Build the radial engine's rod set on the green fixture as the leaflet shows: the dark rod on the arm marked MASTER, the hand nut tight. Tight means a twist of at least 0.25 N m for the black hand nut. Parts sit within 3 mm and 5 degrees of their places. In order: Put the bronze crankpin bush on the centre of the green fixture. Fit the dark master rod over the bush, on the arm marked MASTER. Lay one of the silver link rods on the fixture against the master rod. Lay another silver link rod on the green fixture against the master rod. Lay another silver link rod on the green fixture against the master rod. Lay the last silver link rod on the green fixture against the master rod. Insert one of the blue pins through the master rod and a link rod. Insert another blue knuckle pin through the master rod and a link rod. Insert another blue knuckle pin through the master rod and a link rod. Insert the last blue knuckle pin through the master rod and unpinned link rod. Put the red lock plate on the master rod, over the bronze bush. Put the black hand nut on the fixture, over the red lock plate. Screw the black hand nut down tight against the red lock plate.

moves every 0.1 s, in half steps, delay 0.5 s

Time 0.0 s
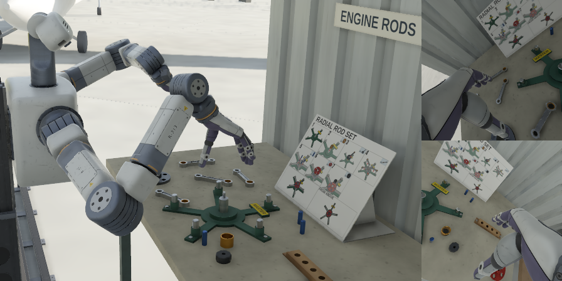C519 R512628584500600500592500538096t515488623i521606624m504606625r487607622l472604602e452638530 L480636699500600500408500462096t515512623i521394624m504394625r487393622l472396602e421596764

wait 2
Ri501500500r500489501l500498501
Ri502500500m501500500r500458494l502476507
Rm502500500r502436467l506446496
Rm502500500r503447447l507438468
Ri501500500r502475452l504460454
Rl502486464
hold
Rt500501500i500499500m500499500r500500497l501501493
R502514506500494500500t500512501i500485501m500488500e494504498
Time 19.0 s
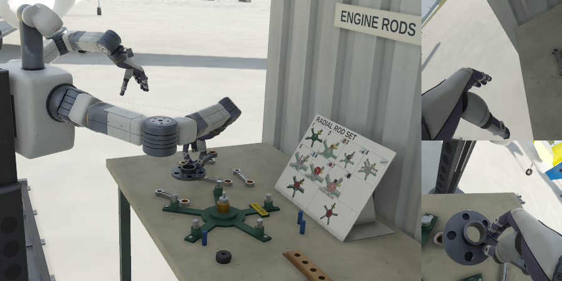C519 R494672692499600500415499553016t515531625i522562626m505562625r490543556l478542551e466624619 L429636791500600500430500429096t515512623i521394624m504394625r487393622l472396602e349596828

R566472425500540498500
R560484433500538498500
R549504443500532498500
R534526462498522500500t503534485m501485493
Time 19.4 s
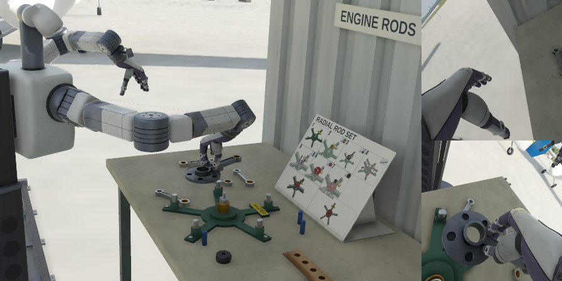C519 R506669679500600501431499572016t514531625i522562626m505562625r490543556l478542551e462620615 L429636790500600500430500429096t515512623i521394624m504394625r487393622l472396602e349596828

R519534479498512500500
R504530494
hold
R496496502500500498500
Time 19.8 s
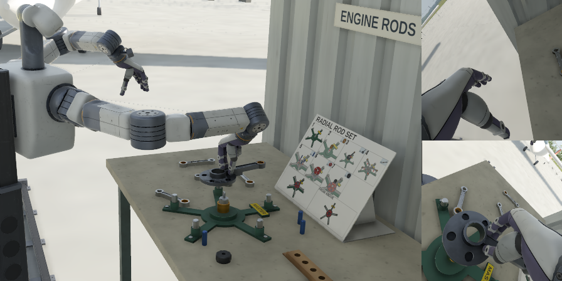C519 R519666664500600501452499588016t514531625i522562626m505562625r490543556l478542551e460618613 L429636790500600500430500429096t515512623i521394624m504394625r487393622l472396602e349596828

hold
hold
R496492500
hold
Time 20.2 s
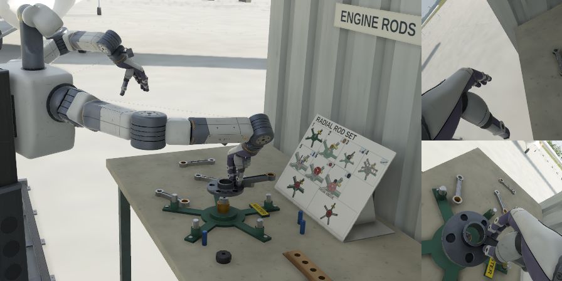C519 R524673659499600500462499592016t514531625i523561626m507562626r490543556l478542551e461619614 L429636790500600500430500429096t515512623i521394624m504394625r487393622l472396602e349596828

R496492500500502500500
R494494502500506502500
R494504502500508502500
R494518502500508502500
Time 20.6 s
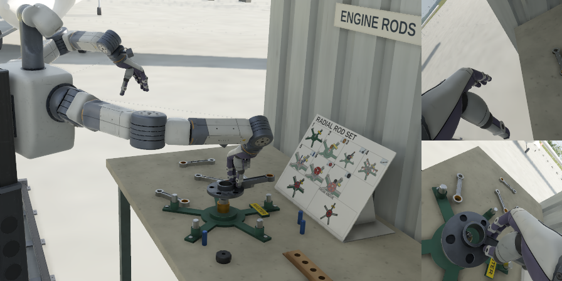C519 R524673659500600501462500592016t513531625i523561626m507562626r490543556l478542551e461619613 L429636790500600500430500429096t515512623i521394624m504394625r487393622l472396602e349596828

R496530502t505534484i498481492
R498536502
R498532502
R498526500
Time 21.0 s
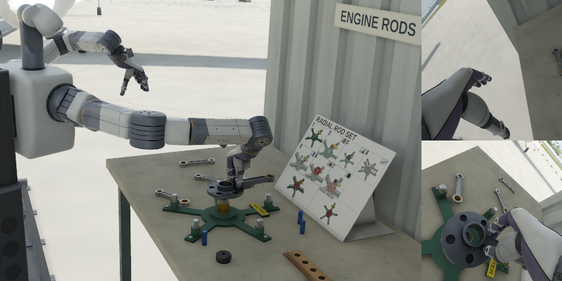C519 R524674659500600501463499593016t513531625i523561626m507562626r490543556l478542551e460618613 L429636790500600500430500429096t515512623i521394624m504394625r487393622l472396602e349596828

R498518500
R498518500t506534485i497482493m498484492
R496522502500500502500
R496532502
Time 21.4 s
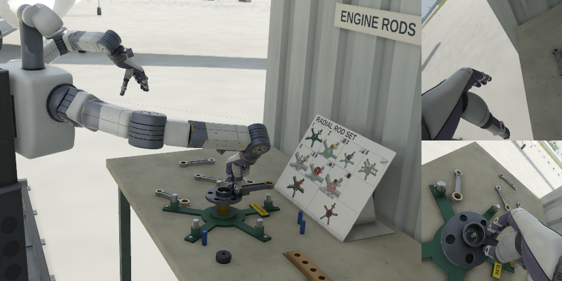C519 R524680659498600501466499594016t514531624i524561626m507562626r490543556l478542551e460619613 L429636790500600500430500429096t515512623i521394624m504394625r487393622l472396602e349596828

R498534500
R496538500
R498534500
R498526500
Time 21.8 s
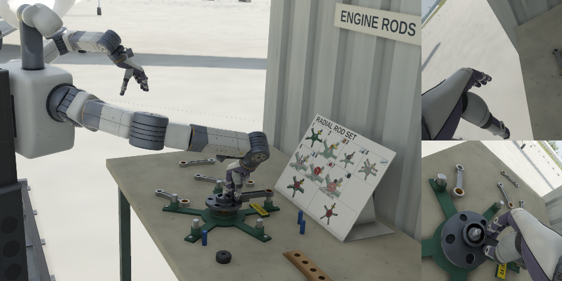C519 R524686659499600501467499594016t514531624i524561626m506562626r490543556l478542551e461620614 L429636791500600500430500429096t515512623i521394624m504394625r487393622l472396602e349596828

R500510500
R498496500
R500490500
hold
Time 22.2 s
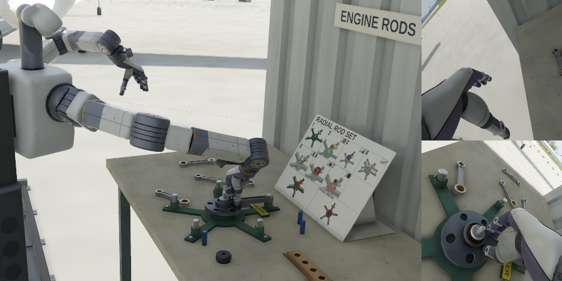C519 R524690659498600501467498594016t514531624i525561626m505562625r490543556l478542551e462621615 L428636791500600500430500429096t515512623i521394624m504394625r487393622l472396602e349596828

hold
hold
R498496500t503518494i498490497m500492497
Rt501500500i500500501m500499500
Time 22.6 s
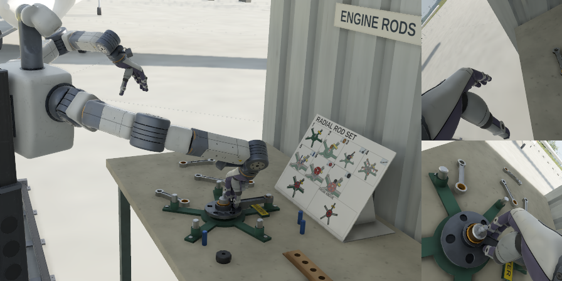C519 R523691659498600501467498594016t514531624i525561626m505562625r490543556l478542551e462621615 L428636791500600500430500429096t515512623i521394624m504394625r487393622l472396602e349596828

Rt500498500i500502500m500502500
Rt500496500i500504500m500504500
Rt500494499i500509498m500508499r500499502l500499501
Ri499507499r501497503l501497503
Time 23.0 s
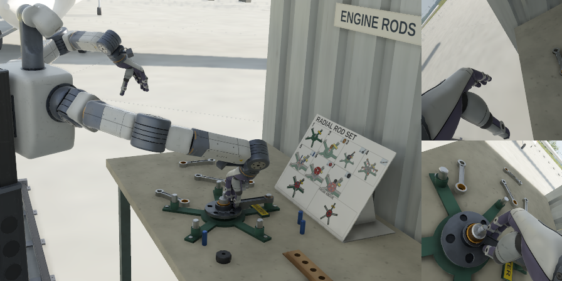C519 R524691659498600501467499594016t514531624i525561626m505562625r490543556l478542551e462621615 L429636791500600500430500429096t515512623i521394624m504394625r487393622l472396602e349596828

Rt501498500i499504499m501503500r500499505l500499504
Rm501499500r500499504l500499503
Ri500499500r500501505l500501504
R498486502t500501500r500499505l501499504
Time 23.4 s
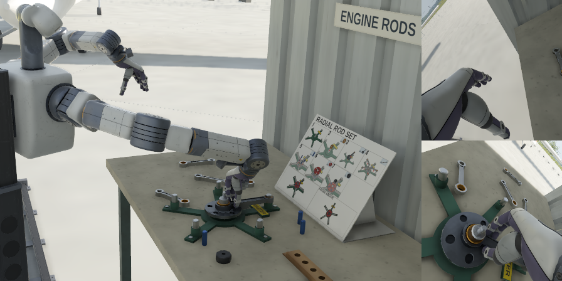C519 R523690659498600501467498594023t514527625i525564626m505565626r490543556l478542551e462621615 L429636791500600500430500429096t515512623i521394624m504394625r487393622l472396602e349596828

R498462506r500499505l501499504
R493446526t500501500i500499500
R483448559
R473466591
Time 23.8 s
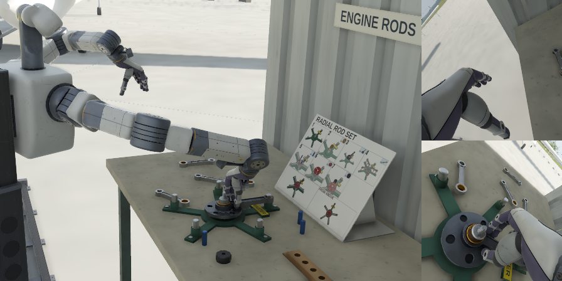C519 R523690659498600501467498594031t515524624i524570625m506569625r490541561l478540555e462621615 L429636791500600500430500429096t515512623i521394624m504394625r487393622l472396602e349596828

R468484608
R468496612500500500500
R468502614500500498500
R468502612500500498500
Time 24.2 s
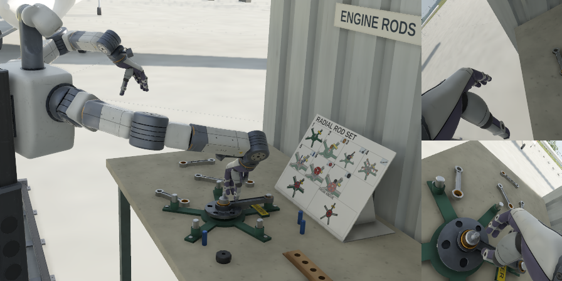C519 R523683662498600501467499594029t515525624i524569625m506569625r490540566l479539559e461620614 L429636790500600500430500429096t515512623i521394624m504394625r487393622l472396602e349596828

R466502612
R466500612
R468500612e533532548
R468502614e533526552
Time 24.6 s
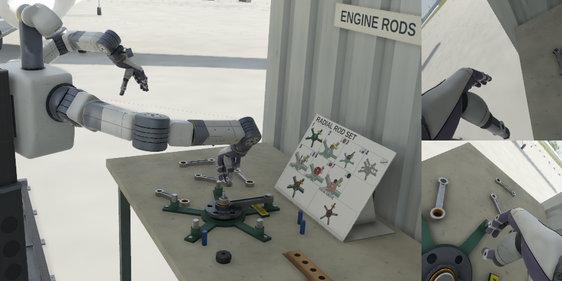C519 R517680682498600500467499594029t515525624i524568625m506569625r490540566l479539559e463621615 L429636791500600500430500429096t515512623i521394624m504394625r487393622l472396602e349596828

R468502612500500498500e535528560
R466502612
R466500612
R466500612
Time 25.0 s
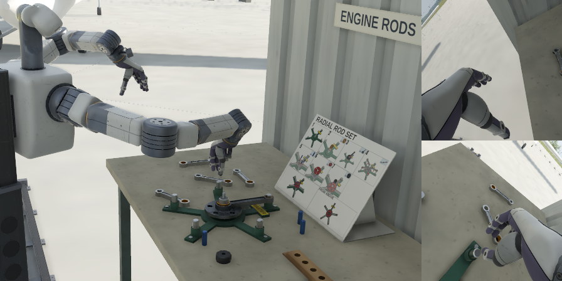C519 R510680704499600500466500594029t515525624i524568625m506569625r490540566l479539559e468627622 L429636791500600500430500429096t515512623i521394624m504394625r487393622l472396602e349596828

R466500614
R466502614
R468502612500500498500
R468508608e517514589
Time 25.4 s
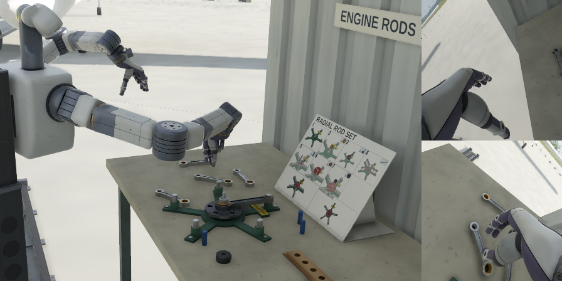C519 R504681726499600500466500594029t515525624i524568625m506569625r490540566l479539559e474633633 L429636791500600500430500429096t515512623i521394624m504394625r487393622l472396602e349596828

R470518605
R475532587
R483548553
R493546522
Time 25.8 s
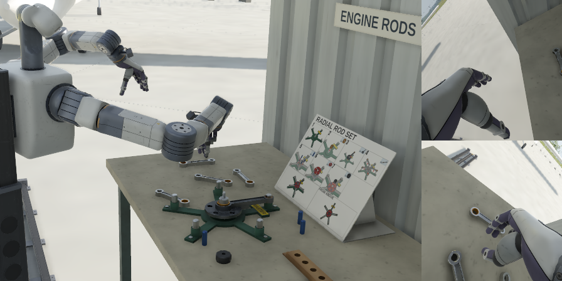C519 R498681748499600500466500594029t515525624i524568625m506569625r490540566l479539559e480639648 L429636791500600500430500429096t515512623i521394624m504394625r487393622l472396602e349596828

R498528504
R500508500
hold
hold
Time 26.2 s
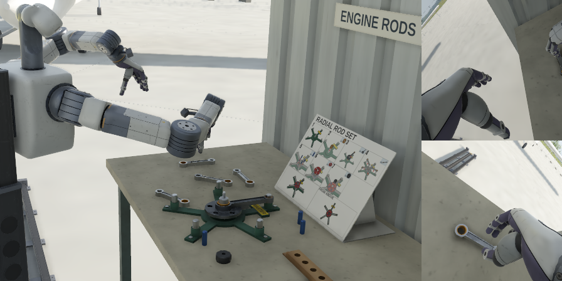C519 R493685767500600499466501594029t515525624i524568625m506569625r490540566l479539559e483642666 L429636791500600500430500429096t515512623i521394624m504394625r487393622l472396602e349596828

R502518500
R504536500500498500500
R502546500
R502538500t500505500i500495500m500495500
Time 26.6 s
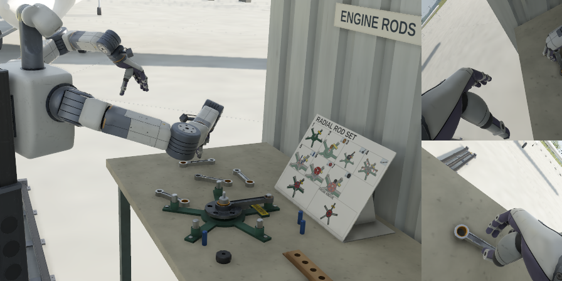C519 R492690768500600500466500594029t515525624i524568625m506569625r490540566l479539559e482645668 L429636790500600500430500429096t515512623i521394624m504394625r487393622l472396602e349596828

R500526500
R500512500t500505500i500495500m500495500
Rt500504500i500495500m500495500
Rt500504500i500495500m500495500
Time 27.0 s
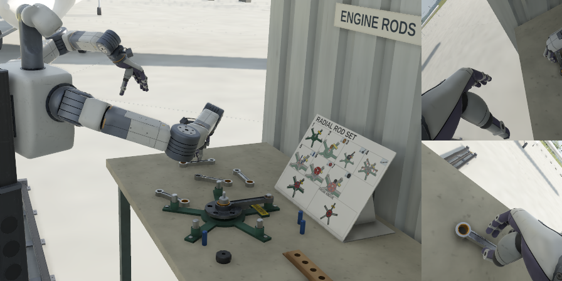C519 R493694768500600500466500594029t515525624i524568625m506569625r490540566l479539559e482646668 L429636791500600500430500429096t515512623i521394624m504394625r487393622l472396602e349596828

Rt500504500i500495500m500495500
Rt500505500i499500500m500501500
Rt500506499i499497499m500498499r500500499
Rt501512496i499494498m500495497r500500497l500501498
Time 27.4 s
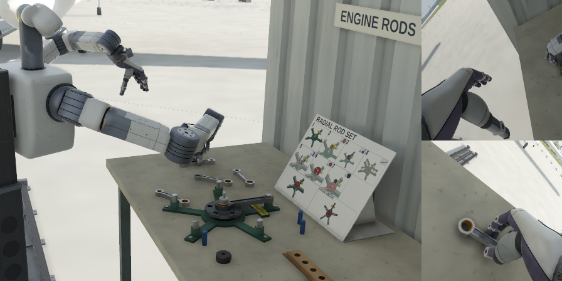C519 R493699768500600500466500594019t515530624i524563625m506564625r490540566l479539559e481648669 L429636791500600500430500429096t515512623i521394624m504394625r487393622l472396602e349596828

Rt502516494i499490497m500491496l501500497
Rr500500497l501501497
Rt501516494i498489496m499490496r500500497l501501498
R498486498t501517494i498490497m499491497r500500497l501500498
R498458494r500500497l500500498
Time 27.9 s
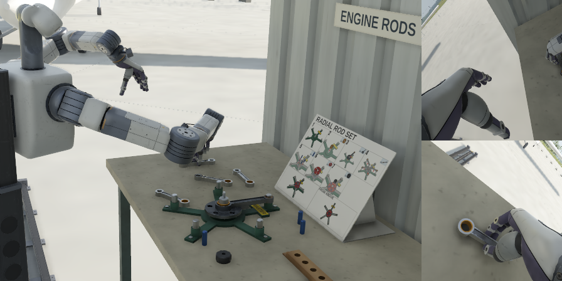C519 R493699768500600500466500594014t515533625i524561626m506561626r490540566l479539559e481648669 L429636791500600500430500429096t515512623i521394624m504394625r487393622l472396602e349596828

R501434474502504500500e508464466
R501428440502510500500r500501497l500500498e504458430
R499442406500516500500
R498460386500518500500r500501497l500501498
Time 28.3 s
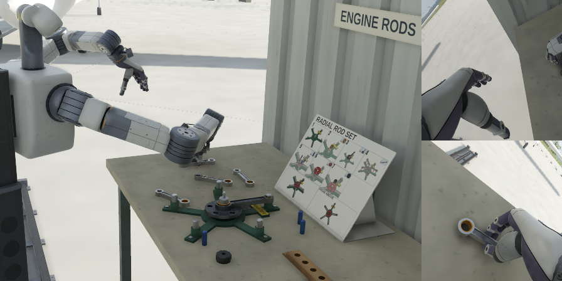C519 R493699768500600500466500594011t515534624i524559625m506560625r490540562l479540556e481648669 L429636791500600500430500429096t515512623i521394624m504394625r487393622l472396602e349596828

R499476378500518500500
R499482376500518502500
R497482378500520502500t502517494r500501499l500501499
R497484378498520502500
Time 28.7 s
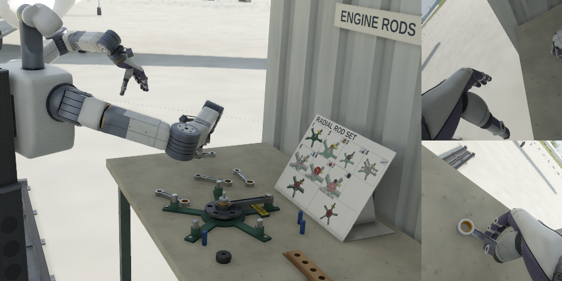C519 R493688761500600500469500595011t515533624i524559626m506560625r490540559l479540553e482643662 L429636791500600500430500429096t515512623i521394624m504394625r487393622l472396602e349596828

R499482376498518500500
R499482376500518500500r499502499
R499482376500518500500
R499484376500520502500
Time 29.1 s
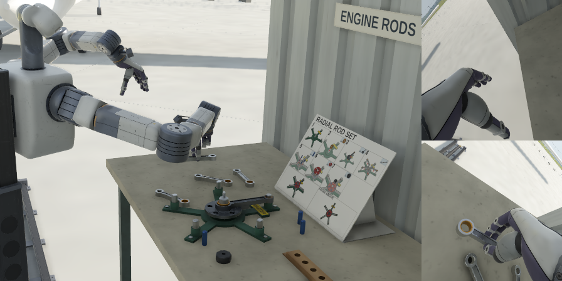C519 R492683738500600500481500598011t515533624i524559626m506559625r490541557l478541552e477636639 L429636791500600500430500429096t515512623i521394624m504394625r487393622l472396602e349596828

R499484378500518502500e413430433
R499482378500518500500e407438439
R499482378500518500500e407450447
R499482378500520500500
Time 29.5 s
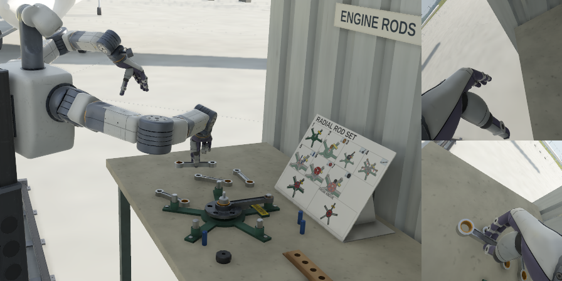C519 R492680714500600500494500600011t515533624i524559626m506559625r490543556l478542551e465624618 L429636791500600500430500429096t515512623i521394624m504394625r487393622l472396602e349596828

R499490378498520502500
R498500380498518502500
R499520402500514502500
R499542438500510500500
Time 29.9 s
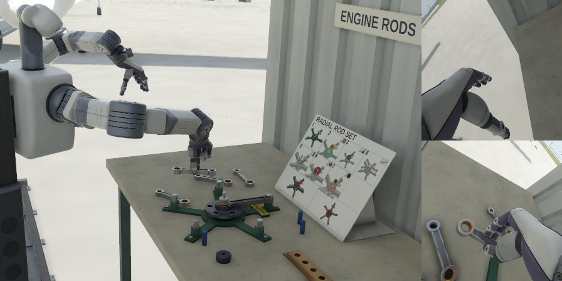C519 R491677690500600501507499600011t515533624i524559626m506559625r490543556l478542551e448609604 L429636791500600500430500429096t515512623i521394624m504394625r487393622l472396602e349597828

R499546476
R500530494
hold
hold
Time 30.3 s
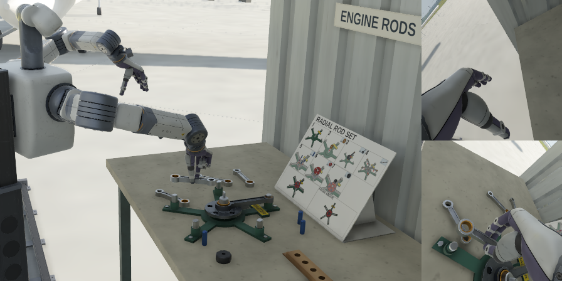C519 R491676667500600500519500598011t515533624i524559626m506559625r490543556l478542551e430602596 L429636791500600500430500429096t515512623i521394624m504394625r487393622l472396602e349596828

hold
hold
hold
R500500500502500500500
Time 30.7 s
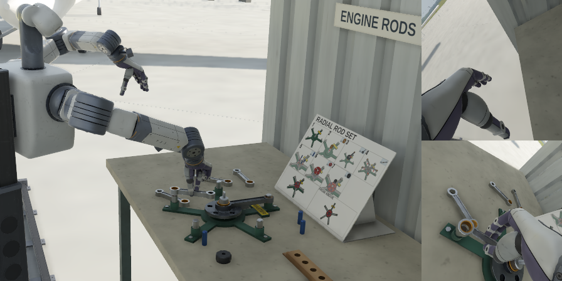C519 R491683662500600501522500598011t515533624i524559626m506559625r490543556l478542551e427603595 L429636791500600500430500429096t515512623i521394624m504394625r487393622l472396602e349596828

R498502500504502498500
R498508500506502498500
R498514500
R500522500
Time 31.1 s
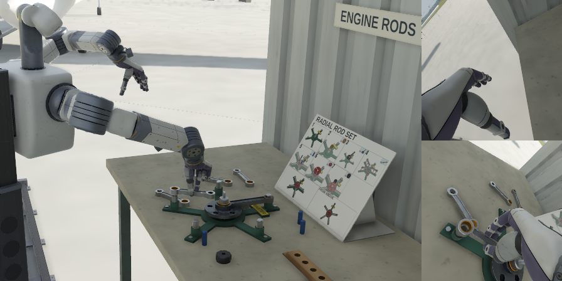C519 R491683662500600500522500598011t515533624i524559626m506559625r490543556l478542551e427603595 L429636791500600500430500429096t515512623i521394624m504394625r487393622l472396602e349596828

R500524502
R500526502
R500522500
R500514498
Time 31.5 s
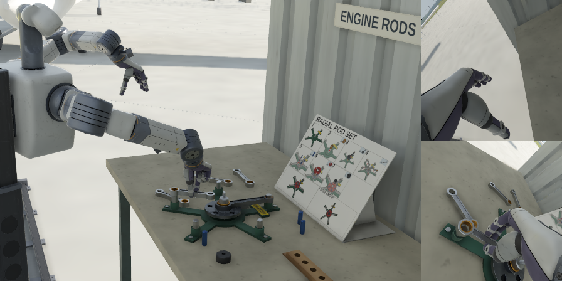C519 R491684662500600503523497597011t515533624i524559626m506559625r490543556l478542551e426604594 L429636791500600500430500429096t515512623i521394624m504394625r487393622l472396602e349596828

hold
hold
hold
Rt501509497i499495498m500496498
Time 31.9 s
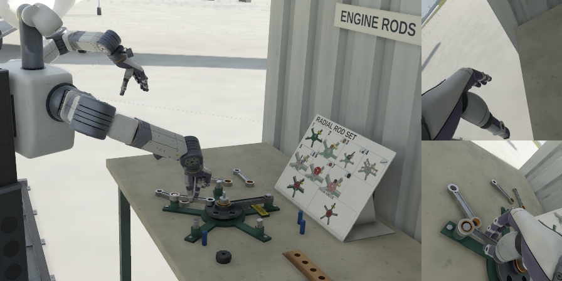C519 R491689662500600503523497597011t515533624i524559626m506560626r490543556l478542551e428606594 L429636791500600500430500429096t515512623i521394624m504394625r487393622l472396602e349596828

Rt500501500i500499500m500499500
Rt500498500i500502500m500502500
Rt500496500i500504500m500504500
Rt500493500i500509500m500508500r500499502l500499501
Ri500507500m500507500r501496503l500500503
Rt500497500m500504500r500499505l500499503
Rr500499503l501498506
Ri500499500r500501505
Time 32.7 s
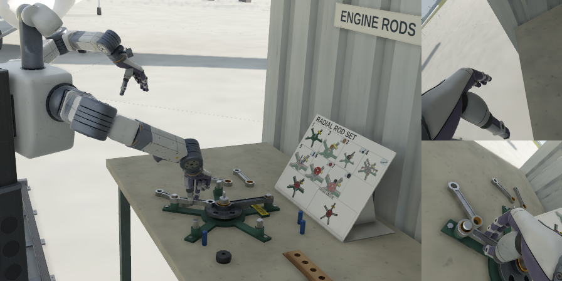C519 R491691662500600503523497597014t515532625i524560626m506560626r490543556l478542551e429606595 L429636791500600500430500429096t515512623i521394624m504394625r487393622l472396602e349596828

R500486502r500499505l500500503
R502464506r500499505l500500502
R507448526500502500500t500499500i500501500m500501500r500500502
R515450559500504500500r500500501
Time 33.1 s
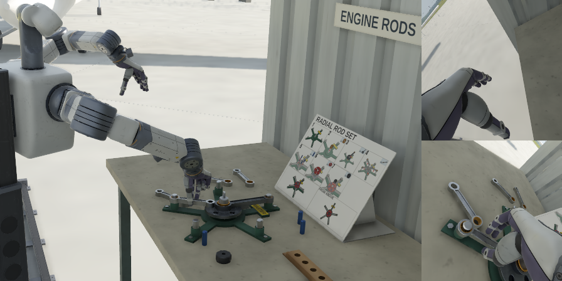C519 R491690662500600503523497597028t515526625i524568626m506568626r490540559l478541553e429606594 L429636791500600500430500429096t515512623i521394624m504394625r487393622l472396602e349596828

R521466589498506500500l501500501
R526484606498508500500r500500501
R528496612498510500500
R528502614500510500500
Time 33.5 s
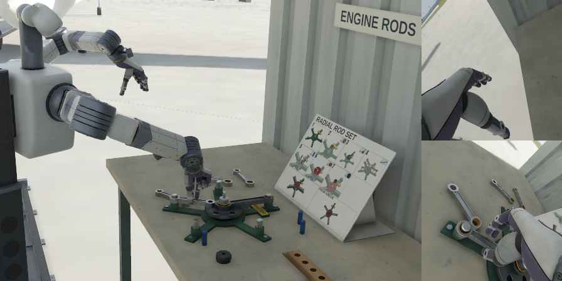C519 R491688662500600503523497597027t515526624i524567626m506568626r490540565l478540558e428606594 L429636791500600500430500429096t515512623i521394624m504394625r487393622l472396602e349596828

R528502614500510500500
R528502612500510500500
R528502612498510500500
R528502612498510500500
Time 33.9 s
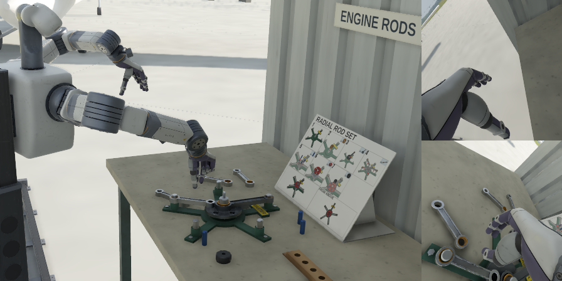C519 R495680676501600502526498596029t515525624i524568626m506569626r490540566l479539559e436603598 L428636791500600500430500429096t515512623i521394624m504394625r487393622l472396602e349596828

R528506610498510500500
R527518604500510500500
R522534583500508500500
R513548553
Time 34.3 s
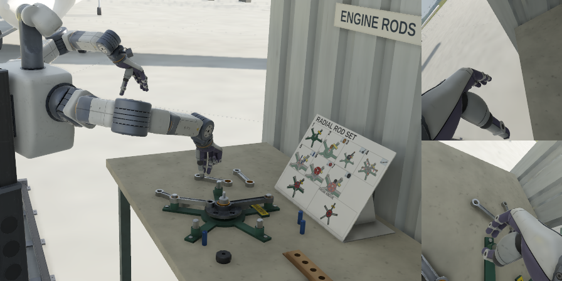C519 R500681698500600501532499595029t515525624i524568626m506569626r490540566l479539560e453610607 L428636791500600500430500429096t515512623i521394624m504394625r487393622l472396602e349596828

R505544522
R500526506
hold
hold
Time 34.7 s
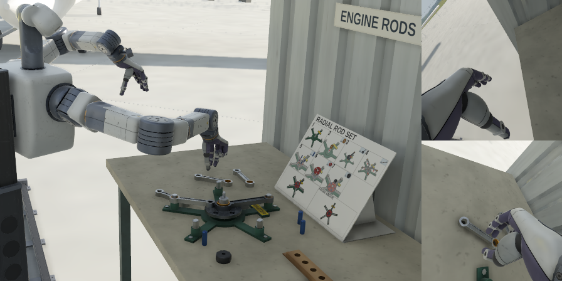C519 R506682719500600500538500592029t515525624i524568626m506569626r490540566l479539560e467626620 L429636791500600500430500429096t515512623i521394624m504394625r487393622l472396602e349596828

hold
R502518498
R502536498
R500548498
